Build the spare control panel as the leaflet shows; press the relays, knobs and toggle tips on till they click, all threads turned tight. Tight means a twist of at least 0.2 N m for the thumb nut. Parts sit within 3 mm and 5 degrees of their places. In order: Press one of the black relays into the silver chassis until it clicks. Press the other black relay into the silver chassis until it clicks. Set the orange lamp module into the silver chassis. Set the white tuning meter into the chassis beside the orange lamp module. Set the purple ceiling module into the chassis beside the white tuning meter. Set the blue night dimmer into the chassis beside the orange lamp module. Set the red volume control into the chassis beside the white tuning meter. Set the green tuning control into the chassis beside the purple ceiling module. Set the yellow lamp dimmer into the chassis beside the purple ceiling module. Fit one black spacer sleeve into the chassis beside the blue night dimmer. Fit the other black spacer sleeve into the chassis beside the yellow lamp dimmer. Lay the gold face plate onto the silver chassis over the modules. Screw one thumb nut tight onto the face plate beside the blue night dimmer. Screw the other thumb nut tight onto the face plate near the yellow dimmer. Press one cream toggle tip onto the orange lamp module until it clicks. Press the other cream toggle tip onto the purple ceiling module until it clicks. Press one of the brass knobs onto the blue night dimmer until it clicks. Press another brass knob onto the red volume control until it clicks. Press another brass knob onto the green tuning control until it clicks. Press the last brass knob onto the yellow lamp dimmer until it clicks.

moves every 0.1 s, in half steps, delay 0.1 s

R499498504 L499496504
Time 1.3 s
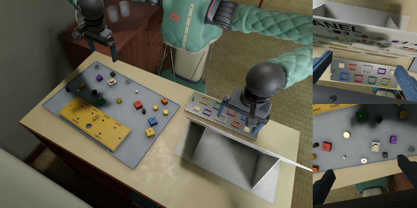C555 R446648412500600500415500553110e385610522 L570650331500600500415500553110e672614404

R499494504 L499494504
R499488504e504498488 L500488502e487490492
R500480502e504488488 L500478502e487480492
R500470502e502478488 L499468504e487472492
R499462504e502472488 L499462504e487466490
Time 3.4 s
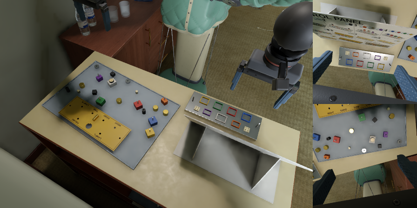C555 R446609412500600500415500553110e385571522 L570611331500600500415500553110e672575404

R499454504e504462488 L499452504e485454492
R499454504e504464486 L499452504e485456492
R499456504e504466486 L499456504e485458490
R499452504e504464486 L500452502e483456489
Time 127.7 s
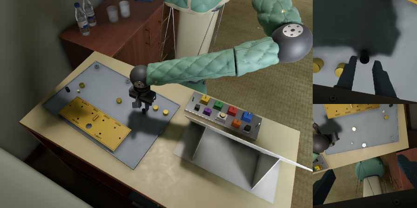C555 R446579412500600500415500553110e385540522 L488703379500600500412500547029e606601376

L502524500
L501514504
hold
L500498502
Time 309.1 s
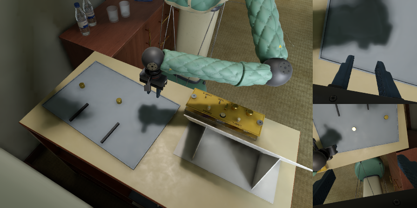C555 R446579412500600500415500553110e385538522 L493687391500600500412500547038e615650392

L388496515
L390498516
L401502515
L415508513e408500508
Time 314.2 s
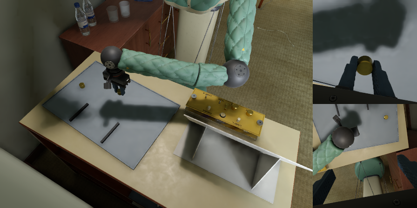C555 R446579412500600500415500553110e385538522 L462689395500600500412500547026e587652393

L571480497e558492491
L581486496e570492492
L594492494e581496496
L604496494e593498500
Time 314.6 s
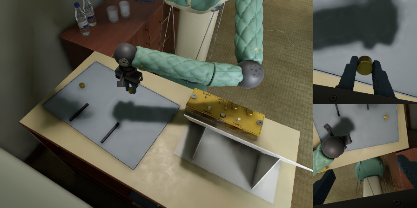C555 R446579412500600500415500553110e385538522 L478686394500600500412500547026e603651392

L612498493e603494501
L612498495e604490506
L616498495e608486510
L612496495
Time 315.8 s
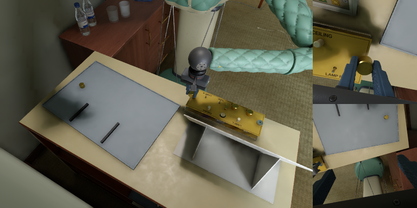C555 R447579412500600500415500553110e385538522 L550686389500600500412500547026e675631405

L608496496
L608496494
L594496496
L575496497
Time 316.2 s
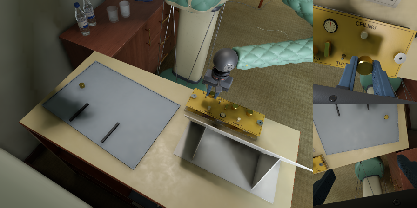C555 R447579412500600500415500553110e384538522 L571686387500600500412500547026e694617415

L555496498
L535496499
hold
L504498503
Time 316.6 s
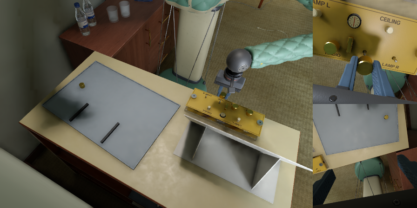C555 R446579412500600500415500553110e384538522 L579686387500600500412500547026e700610419

hold
hold
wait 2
L497496504
hold
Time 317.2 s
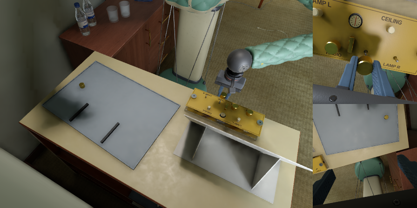C555 R446579412500600500415500553110e384538522 L580686387500600500412500547026e700610420

L497496504
hold
hold
hold
L498504502
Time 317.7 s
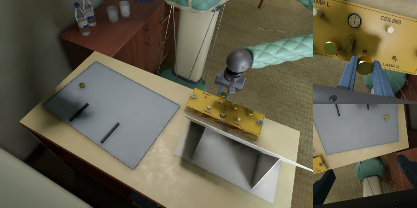C555 R446579412500600500415500553110e384538522 L579686387500600500412500547026e700610419

L498512502
L498520502498500500500
L500524502
L499522504
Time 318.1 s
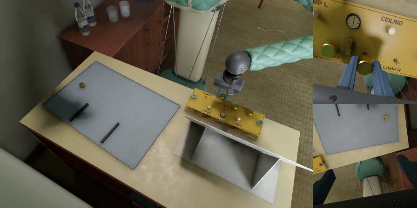C555 R446579412500600500415500553110e384538522 L579690387500600499412500547026e699612419

L499518504
L500510502
L500506502
L500504502
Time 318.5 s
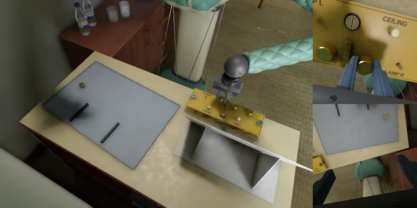C555 R446579412500600500415500553110e384538522 L579694387500600499412500547026e699614419

L499504504
L499506504
L500508502
L500510502
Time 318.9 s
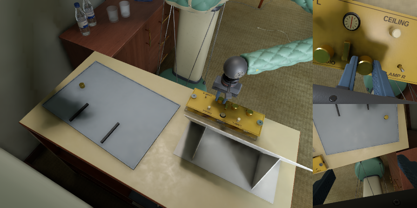C555 R446579412500600500415500553110e384538522 L579696387500600499412500547026e699614419

L500510502
L500510502
L500510502
L500514502
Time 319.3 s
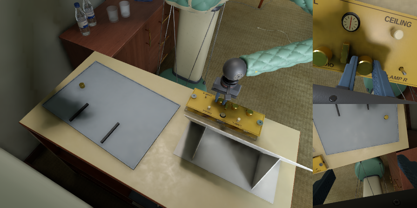C555 R446579412500600500415500553110e384538522 L579697387500600499412500547026e698615419

L500516502
L500516502
hold
hold
hold
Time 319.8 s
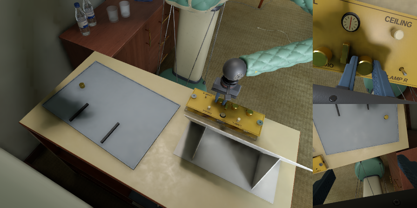C555 R446579412500600500415500553110e385538521 L579698387500600499412500547026e698615419

L500508502
L500502502
L500496502
L499490504
L499490504
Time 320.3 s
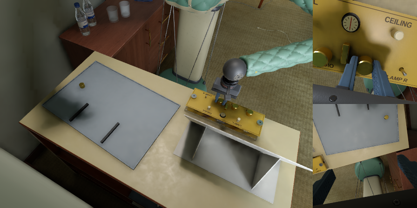C555 R446579412500600500415500553110e385539522 L579697386500600500412500547026e698615419

L499490504
hold
hold
L499496504
L499500504500500500510
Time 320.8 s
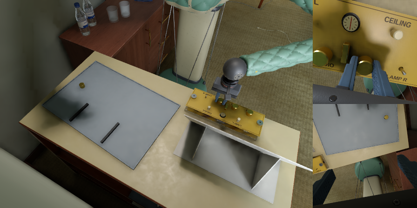C555 R446579412500600500415500553110e384538522 L579697387500600499412500547026e698615419

hold
hold
hold
L500496502
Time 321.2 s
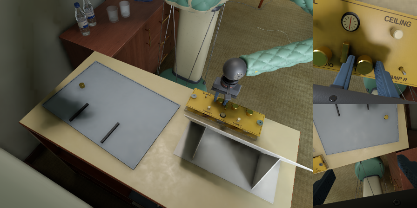C555 R446579412500600500415500553110e384538522 L579698387500600499412500547036e698615419

L500488502
L500476502
L497464504
L491458505500500500503
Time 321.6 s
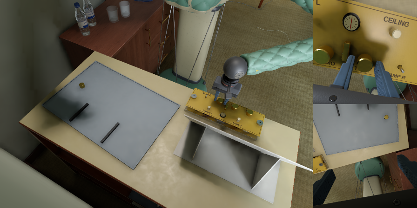C555 R446579412500600500415500553110e384538522 L579694387500600499412500547036e699614419

L474462508
L452470511
L429480516e440552458
L408486518e419564449
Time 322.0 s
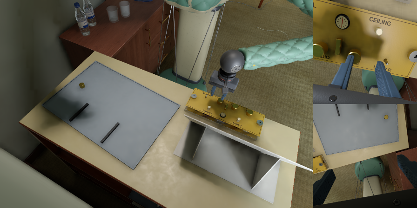C555 R446579412500600500415500553110e384538522 L572688388500600499412500547039e696616417

L393492522
L387494525
L385496525
L385496525
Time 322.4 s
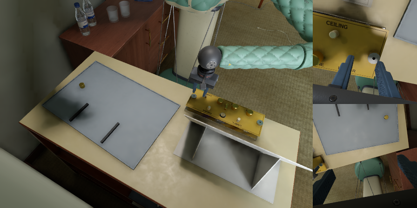C555 R446579412500600500415500553110e385538522 L547687393500600500412500547039e672633405

L387496525
L387498525e378552463
L385498525e374546467
L385496525e375542473
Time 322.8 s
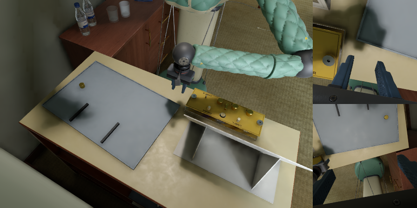C555 R446579412500600500415500553110e385538522 L526687397500600499412500547039e654642399

L385496525e376538477
L385496525
L389496524
L385498525
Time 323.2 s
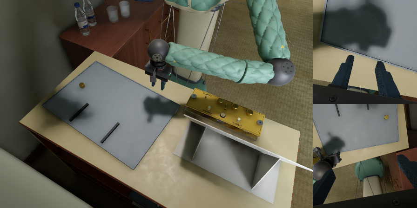C555 R446579412500600500415500553110e385538522 L499687402500600500412500547039e623651394

L385496525
L389496524
L387498525e378506504
L389498524
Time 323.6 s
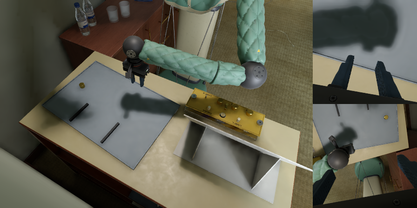C555 R446579412500600500415500553110e385538522 L475687407500600500412501547039e598654394

L387496523
L387496523
L390496522
L387496523
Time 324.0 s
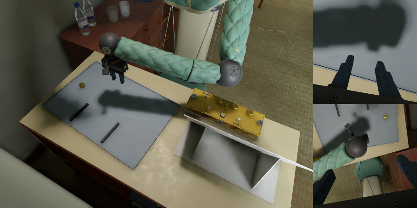C555 R446579412500600500415500553110e385538522 L450687412501600500412501547039e573654398

L390496522e387484527
L389496524e386480531
L390496522e387480538
L394498520e390480542
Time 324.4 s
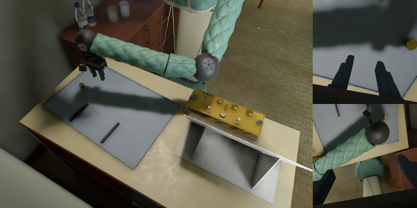C555 R446579412500600500415500553110e385538522 L426687417501600500412501547039e550651404

L404502520e403478542
L416506518
L435514512
L454522509
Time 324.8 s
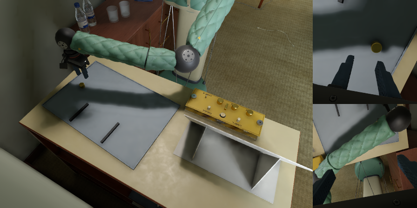C555 R446579412500600500415500553110e385538522 L409688420501600500412501547039e536647410

L475524504
L490520502
L500512500
hold
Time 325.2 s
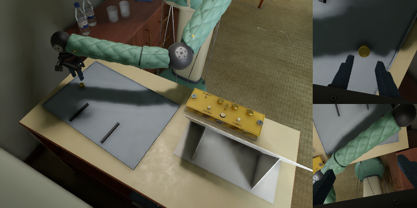C555 R446579412500600500415500553110e385538522 L403694421500600499412501547039e530648415

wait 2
L502496500
hold
L504496499
L507496497
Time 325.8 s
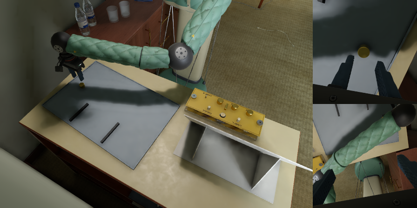C555 R446579412500600500415500553110e385538522 L403694421500600499412500547039e530648415

hold
hold
L502496502
hold
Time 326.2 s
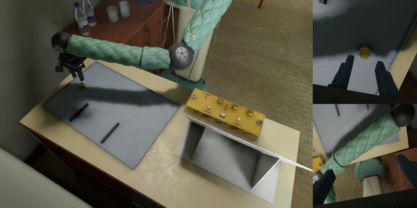C555 R446579412500600500415500553110e385538522 L404694421500600499412500547039e530648415

L502504500
L504516501
L504536501
L504550501
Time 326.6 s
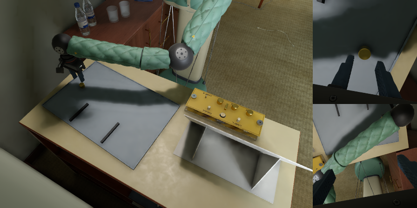C555 R446579412500600500415500553110e385538522 L404698421500600499412500547039e530650416

L502552500
L502544502e488510514
L504528503
L504516501
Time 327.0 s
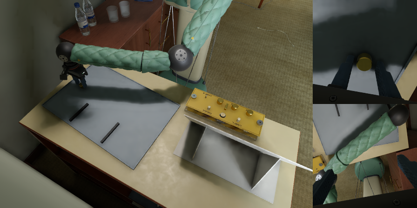C555 R446579412500600500415500553110e385538522 L404708421500600499412501547039e531653417

hold
hold
L502496500502500500461
hold
